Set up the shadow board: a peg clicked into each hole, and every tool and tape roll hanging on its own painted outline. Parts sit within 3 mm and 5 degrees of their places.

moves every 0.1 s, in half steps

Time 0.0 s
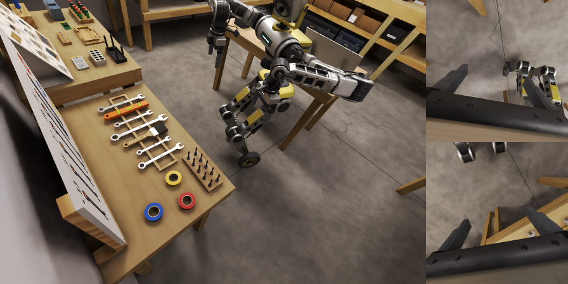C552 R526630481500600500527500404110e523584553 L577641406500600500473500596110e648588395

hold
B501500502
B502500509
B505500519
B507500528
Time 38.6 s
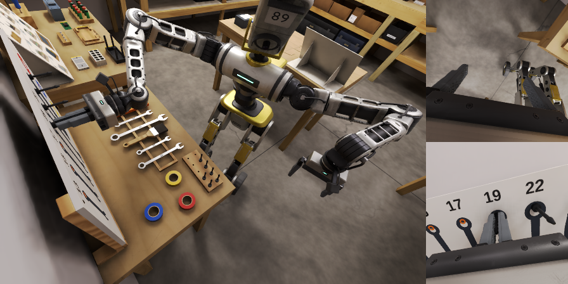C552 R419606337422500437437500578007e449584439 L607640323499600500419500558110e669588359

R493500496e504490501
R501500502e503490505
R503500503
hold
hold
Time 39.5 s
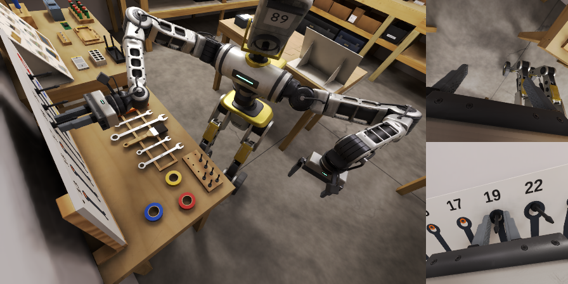C552 R419606337422500437437500578026e449583439 L607641323499600500419500558110e669588359

R503500503
R524498518
R551502537500500498500
R576520550506500491500
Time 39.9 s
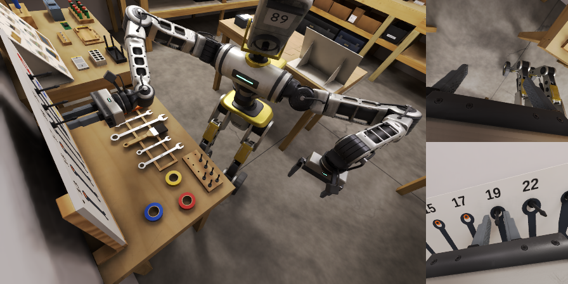C552 R424606341422500437437500578026e449582442 L607641323500600500419500558110e669588359

R592546554515500481500
R599578541527500467500e506490491
R601602527535500457500e512492470
R604612520539500452500
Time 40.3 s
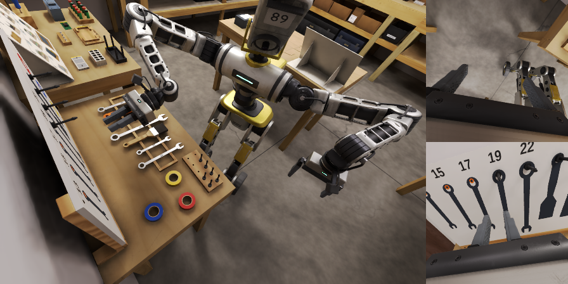C552 R445621350426528439437500577026e450580441 L607641323500600500419500558110e669588359

R609610519541500450500
R615602518541500452500
R621596518539500452500
R627588521539500452500
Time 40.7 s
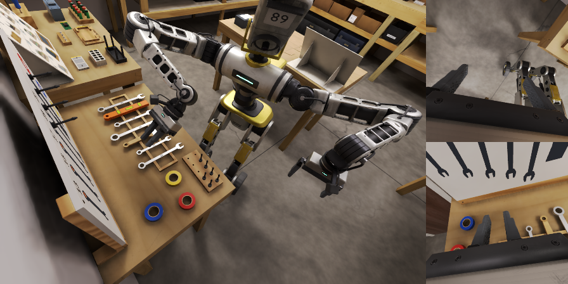C552 R469643354443567453437500577026e453583429 L607641323500600500419500558110e669588359

R630580526539500452500
R633572531539500452500e526528443
R632564533541500450500e525532448
R631554538541500450500
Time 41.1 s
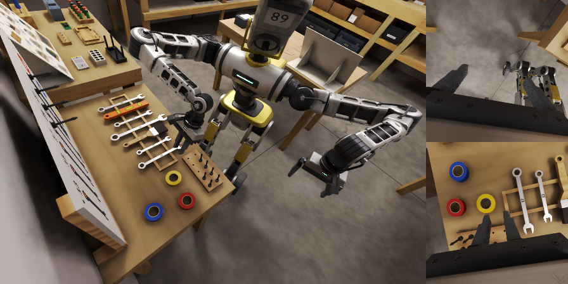C552 R497659360472593477437500578026e459590417 L607641323500600500419500558110e669588359

R623546543538500454500
R595538534528500464500
R563530522518500476500
R530518512510500486500
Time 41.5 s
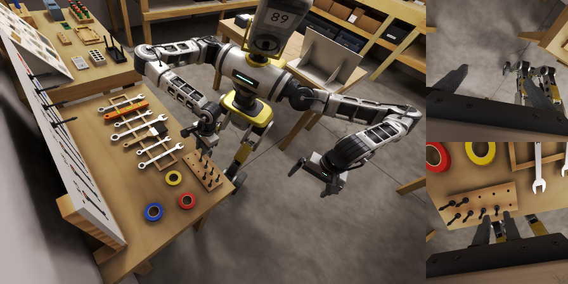C552 R518667367498600498437500578026e462599410 L607641323500600500419500558110e669588359

hold
hold
hold
R498514500
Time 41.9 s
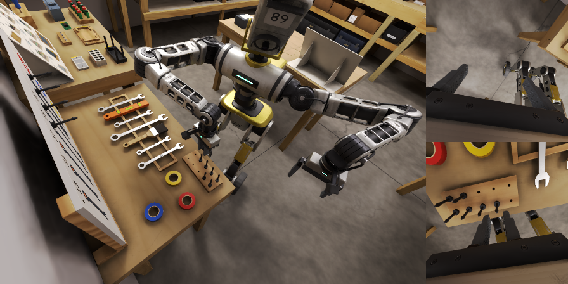C552 R519668368500600500437500578026e462600410 L607641323500600500419500558110e669588359

R500530500
R500552500
R499564498e509528490
R500558500
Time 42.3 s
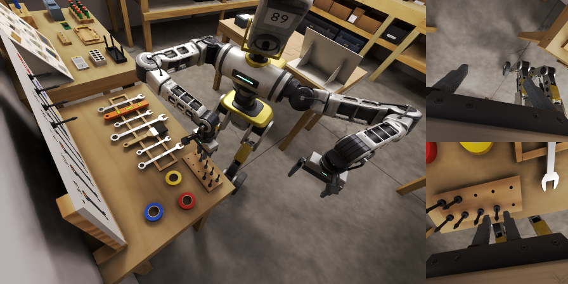C552 R519678368500600500437500578026e463605409 L607641323500600500419500558110e669588359

R500542500500500502500
R500524500
R500512500500500500474
hold
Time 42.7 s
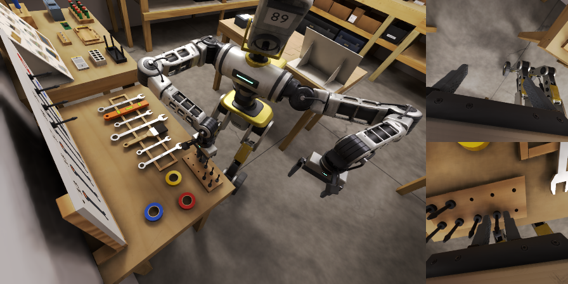C552 R519684368500600500437500578026e464608408 L607641323500600500419500558110e669588359

hold
hold
R500496500
R498480500
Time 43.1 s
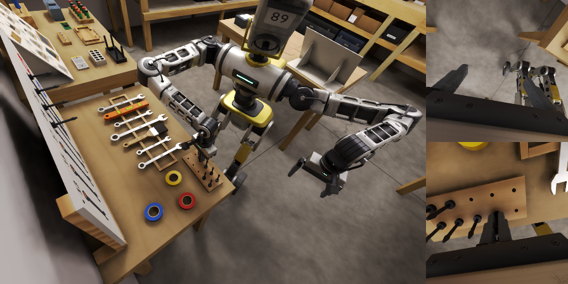C552 R519684368500600500437500578007e463608408 L607641323500600500419500558110e669588359

R493460496497502503500
R465440481488502516500
R434428465478500530500
R413424454470498538500
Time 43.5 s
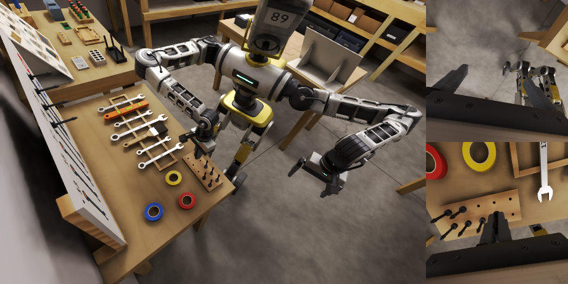C552 R512673364489599491437500578007e462600410 L607641323500600500419500558110e669588359

R400426447465500541500
R396424446465500543500e494440525
R394422447467500543500e496444526
R395418449467500541500
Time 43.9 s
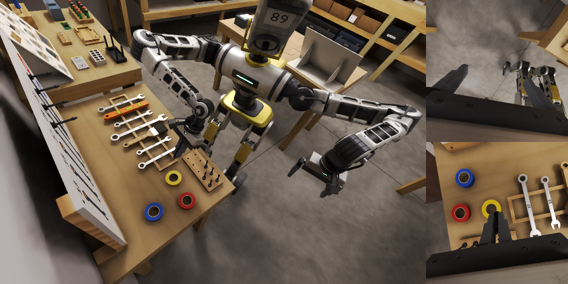C552 R490656353460586468437500578007e460587416 L607641323500600500419500558110e669588359

R395416451468500539500
R397414452468500539500
R398412452468500539500
R400410455467500541500
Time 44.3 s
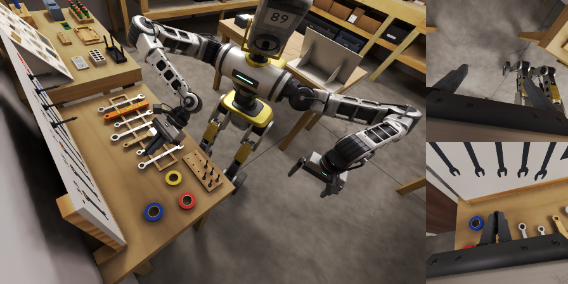C552 R468638342438561450437500578007e458581422 L607641323499600500419500558110e669588359

R402408455467500541500e497480520
R407406459465500543500e499484514
R413406460464500545500e498492508
R422412464465500543500e500500502
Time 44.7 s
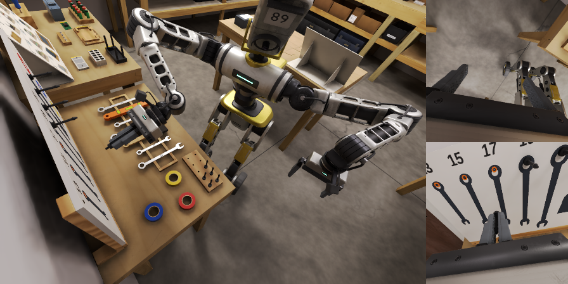C552 R448618333425524439437500578007e457578426 L607641323499600500419500558110e669588359

R432424467470500538500
R448450471480500524500
R465478477491500510500
R482494487497500503500
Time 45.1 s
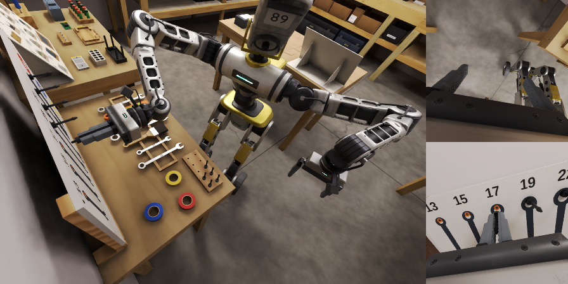C552 R436606327422500437437500578007e457579425 L607641323500600500419500558110e669588359

hold
hold
R500502500
R498500500
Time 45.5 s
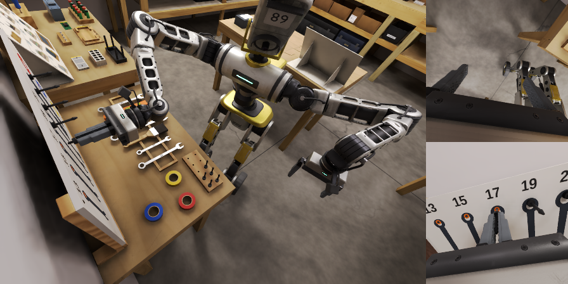C552 R435606326422500437437500578007e457579424 L607641323500600500419500558110e669588359

R491500494
R484500488
R483502486
R481500485
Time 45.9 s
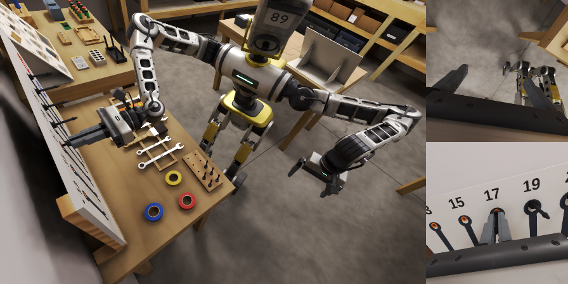C552 R432606324422500437437500578007e457580423 L607641323500600500419500558110e669588359

R478498482
R474498479
R476500482
hold
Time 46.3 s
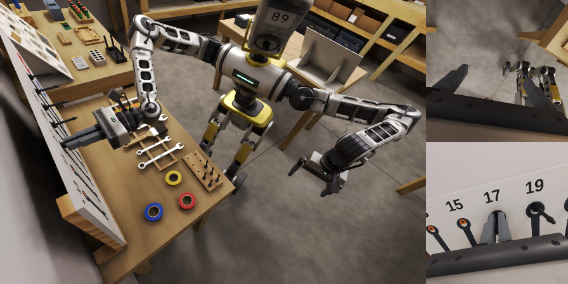C552 R430606322422500437437500578007e458582422 L607640323499600500419500558110e669588359

R491500496
R500500502
R501500502
R501500502
hold
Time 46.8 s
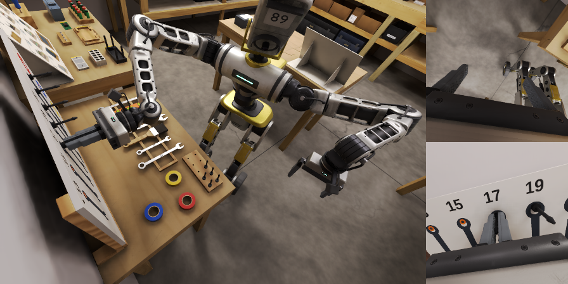C552 R430606322422500437437500578007e457581423 L607641323500600500419500558110e669588359

hold
R501500502500500500519
hold
hold
hold
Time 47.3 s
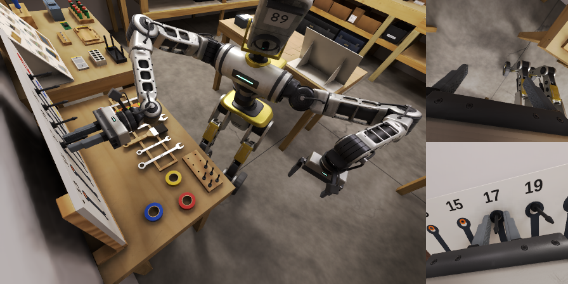C552 R431606323422500437437500578026e457581423 L607641323500600500419500558110e669588359

R514500510
R536500529e499484512
R563510546503500495500e500478516
R589526555512500486500e503478513
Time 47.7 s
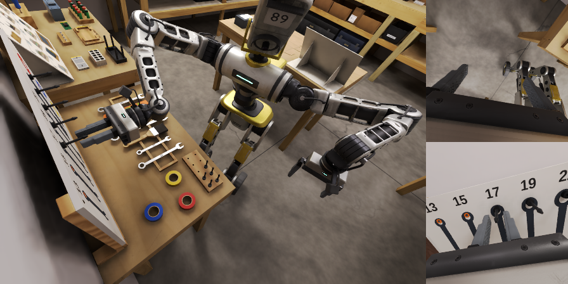C552 R438607328422501437437500578026e457578425 L607641323500600500419500558110e669588359

R603550548521500474500e508484500
R605572534532500463500
R604588521538500454500
R607596516541500450500
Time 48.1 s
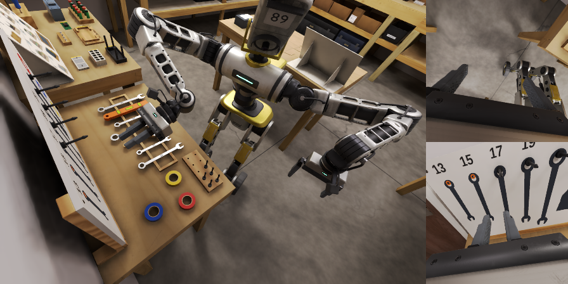C552 R460621336427533440437500578026e459577423 L607641323500600500419500558110e669588359

R614598514539500450500
R618594513539500452500
R620592513539500452500
R620588513539500452500
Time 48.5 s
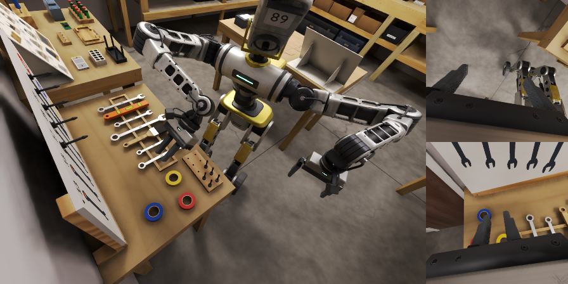C552 R485641339446572456437500578026e465583412 L607641323500600500419500558110e669588359

R618584515539500452500
R616578516539500452500e532550454
R611570519539500452500e530552460
R604564520539500452500e527558467
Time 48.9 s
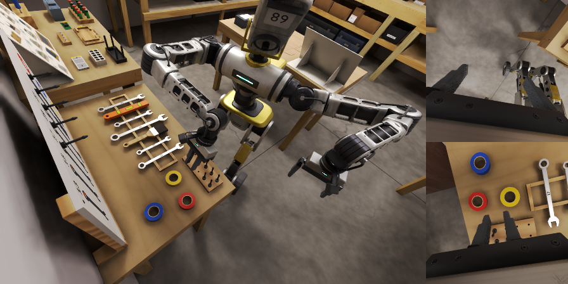C552 R510658343476595481437500578026e471594403 L607641323500600500419500558110e669588359

R586556519533500457500e520558476
R561546513524500469500
R535530507513500482500
R516514504506500493500
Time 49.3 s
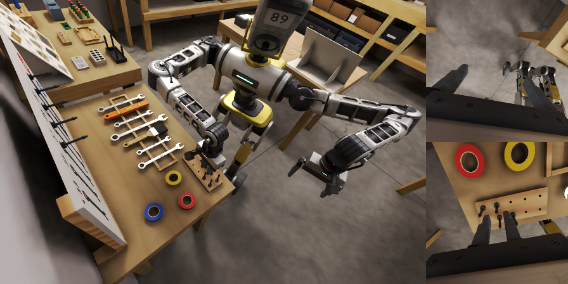C552 R524668346499600499437500578026e475604398 L607641323500600500419500558110e669588359

hold
hold
hold
R498514500
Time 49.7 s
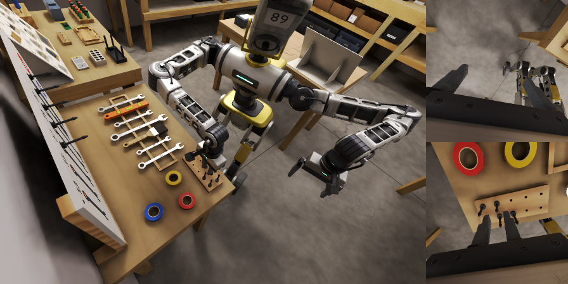C552 R524668346500600500437500578026e475604398 L607641323500600500419500558110e669588359

R498530500
R498552500
R500564500
R500558500
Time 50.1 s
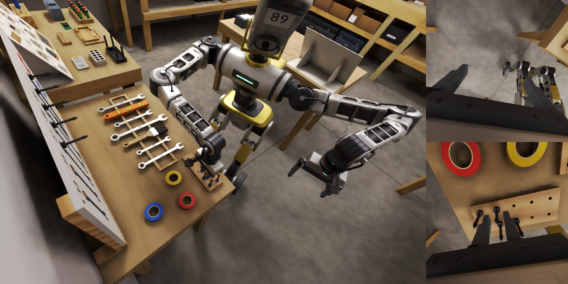C552 R524680346500600501437499578026e476610398 L607641323500600500419500558110e669588359

R500542500498498500500
R500524500
R498512500500500500474
hold
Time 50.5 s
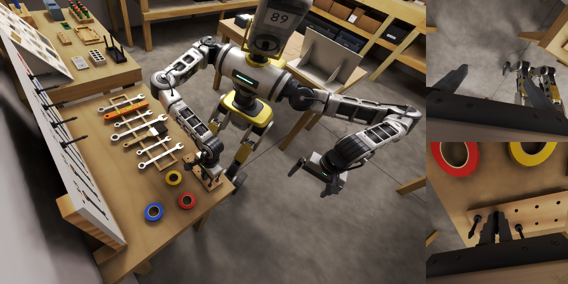C552 R524684346500600500437500578007e476614398 L607641323500600500419500558110e669588359

R500502500
hold
R500498500
R500480500e498480500
R491456496497500505500
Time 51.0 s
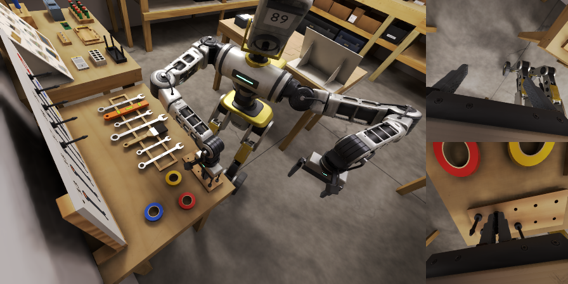C552 R523681346500600499437500578007e476612398 L607641323500600500419500558110e669588359

R460434480485500519500
R429424464473500535500
R406418454465500543500
R397416452462500546500
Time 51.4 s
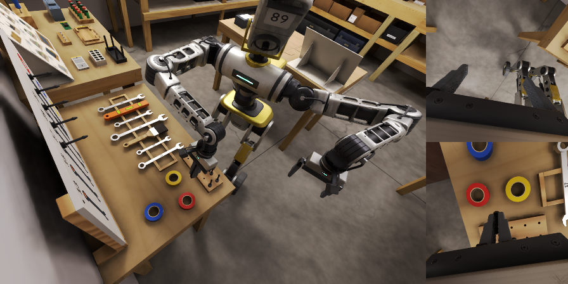C552 R508665338475594479437500577007e473600400 L607641323500600500419500558110e669588359

R391412450461500548500
R389408450462500546500e488438524
R390404452464500547500
R392400455464500547500
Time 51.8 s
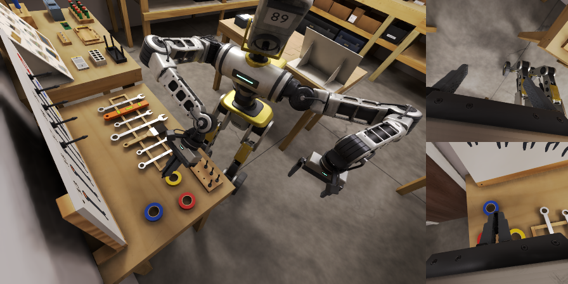C552 R484645327446571456437500577007e470587405 L607641323500600500419500558110e669588359

R393398457464500547500
R397396460462500546500
R402394462462500546500
R410396465461500548500e499478514
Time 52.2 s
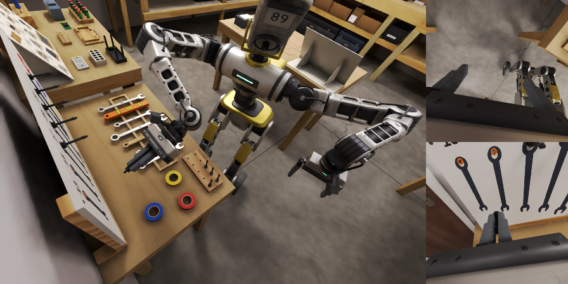C552 R462623319427534441437500577007e468581410 L607641323500600500419500558110e669588359

R419402468462500546500e502484507
R431412471465500543500
R445440474476500529500
R460472478488500516500
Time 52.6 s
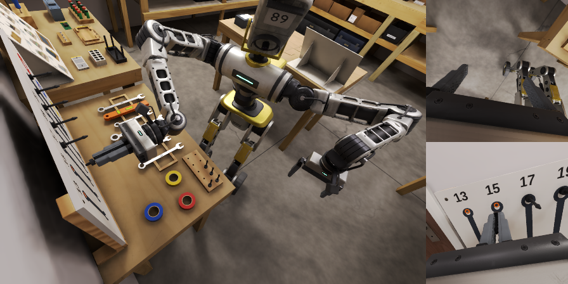C552 R448607313422501437437500578007e468579411 L607641323500600500419500558110e669588359

R479490485
R495498495
hold
hold
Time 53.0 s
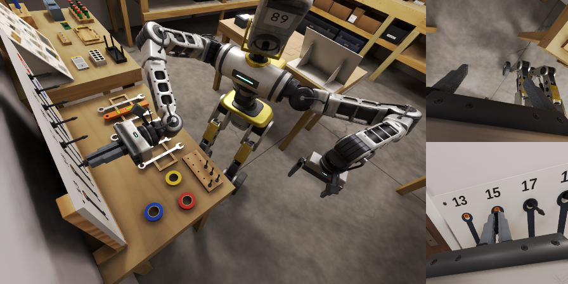C552 R447606312422500437437500578007e468580410 L607641323500600500419500558110e669588359

R493500496
R484498490
R481500485
R482500483
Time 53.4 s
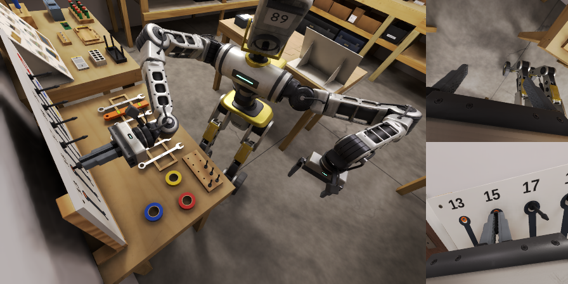C552 R444606309422500437437500578007e468581409 L607641323500600500419500558110e669588359

R480500481
R472502479
R474502481
R481502487
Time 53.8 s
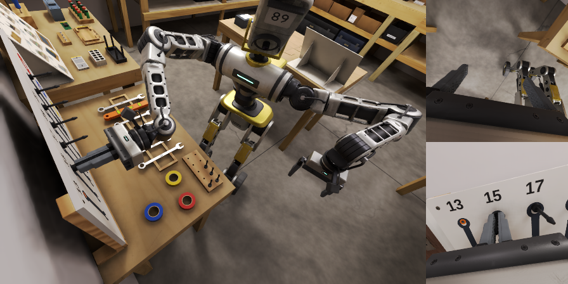C552 R442606308422500437437500578007e469583408 L607640323499600500419500558110e669588359

R491500496
R499500504
R501500504
hold
hold
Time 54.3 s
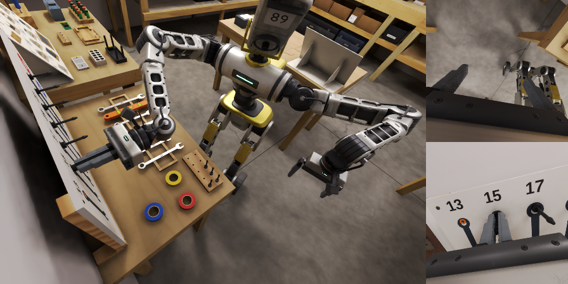C552 R442606308423500437437500577007e468582409 L607641323500600500419500558110e669588359

R501500502500500500519
hold
hold
hold
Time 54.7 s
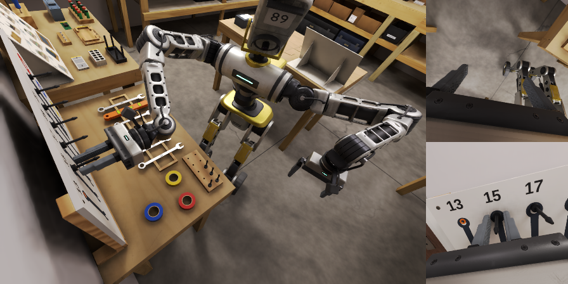C552 R442606308423500437437500577026e468582409 L607641323500600500419500558110e669588359

R512500511
R536500529e500480510
R564510549503500495500e501472515
R587528565512500486500e498474516
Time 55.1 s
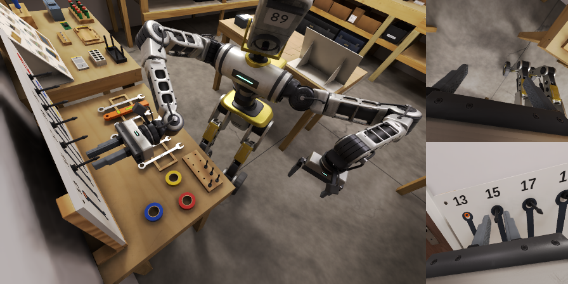C552 R450607314423501437437500577026e468578411 L607641323500600500419500558110e669588359

R596552569521502472500e499480514
R594572562530502460500
R591588555538500454500
R594596554541500452500
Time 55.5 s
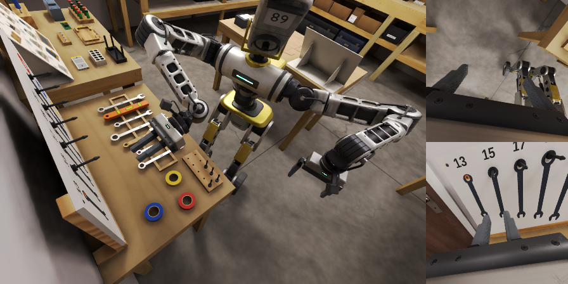C552 R470621327427534440437500577026e468577413 L607641323500600500419500558110e669588359

R598598555541500452500
R604596556541500450500
R605594559539500450500e503532480
R605590561539500452500e505536479
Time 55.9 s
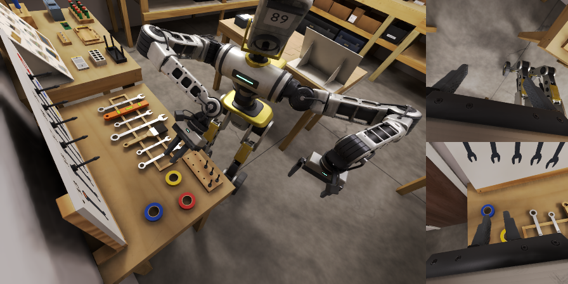C552 R491641340446572456437500577026e468583409 L607641323500600500419500558110e669588359

R603586558539502452500e503544478
R602578556541500450500
R598570555539500450500
R591564555539500452500
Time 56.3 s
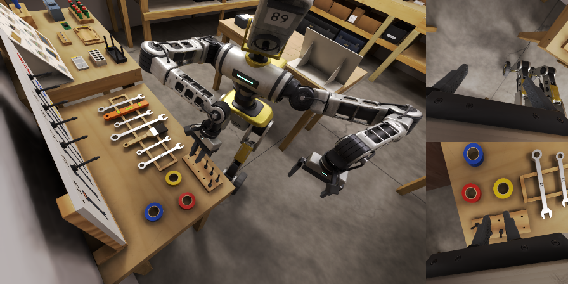C552 R513658352477595481437500578026e468593405 L607641323500600500419500558110e669588359

R577556548533500459500
R556546532524500469500
R531532518514500483500
R513514507506500493500
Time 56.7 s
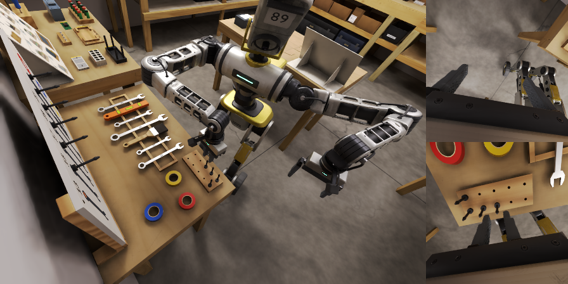C552 R525668360499600500437500578026e469604403 L607641323500600500419500558110e669588359

hold
hold
R498500500
R498508500
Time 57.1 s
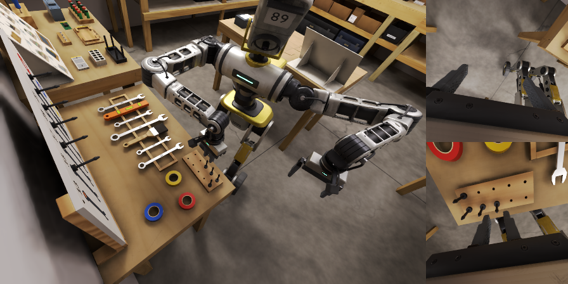C552 R526668360500600500437500578026e469604403 L607641323500600500419500558110e669588359

R498522500
R498540500
R500558500e502524499
R500562500
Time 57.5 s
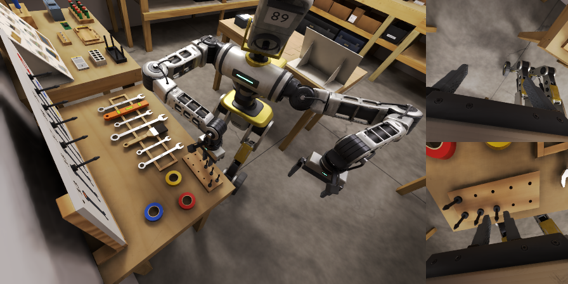C552 R525678360500600500437500578026e469608403 L607641323500600500419500558110e669587359

R500552500
R500534500
R500518500
R500508500500500500474
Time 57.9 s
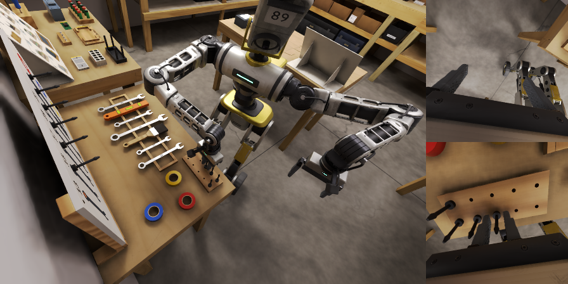C552 R525685360500600500437500578025e470612403 L607641323500600500419500558110e669587359

hold
hold
hold
R500488500
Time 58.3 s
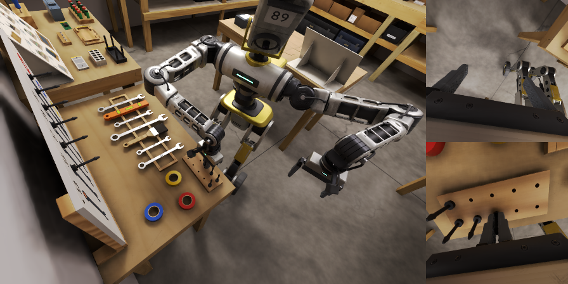C552 R525685360500600500437500578007e470613403 L607641323500600500419500558110e669587359

R498470500
R483450486492500508500
R460434461482500522500
R436426441473500535500
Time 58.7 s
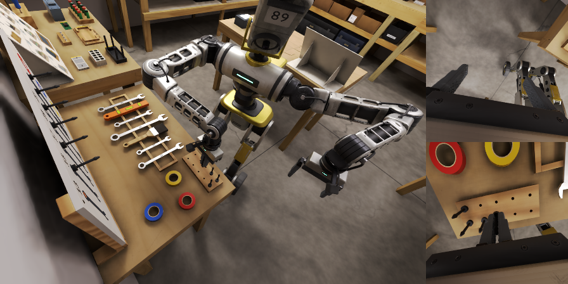C552 R520673354489599491437500578007e469606403 L607641323500600500419500558110e669587359

R423426429467500541500e509432498
R418426424467500543500e513434499
R416422422467500543500e515444499
R415418419465500541500e512452503
